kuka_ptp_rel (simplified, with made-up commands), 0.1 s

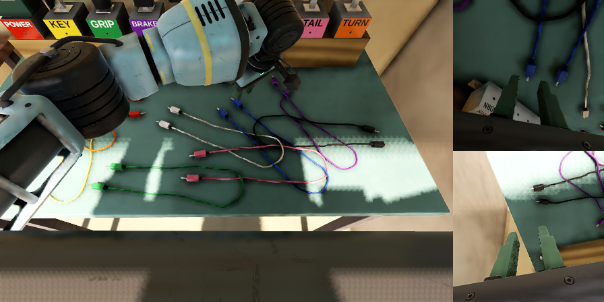R joints 133 84 -84 123 90 -92 39, 437 -411 211, 31 0 -95, 1 100 0, 27. L joints 111 -5 -84 62 62 -96 104, 595 -41 63, 24 19 -95, -63 78 -1, 26. Torso joints 373. Base. Head 0 60. Camera 193 -1 458, 50 0 -87, 0 -100 0

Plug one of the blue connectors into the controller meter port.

R: PTP_REL {A1 -0.02, A2 0.09, A3 -0.01, A4 -0.03, A5 0.00, A6 0.05, A7 -0.11}
L: PTP_REL {A1 -0.12, A2 -0.22, A3 -0.07, A4 -0.29, A5 -0.12, A6 0.12, A7 -0.03}
